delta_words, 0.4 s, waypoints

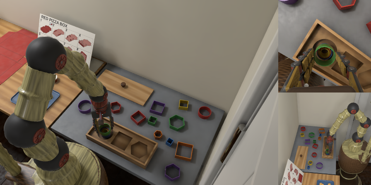R -173 1174 719, 0 100 0, 99 0 15, 59. Base. Camera 1253, 0 78 63, 100 0 0

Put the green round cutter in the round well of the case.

R down 11 close 6 B500500500
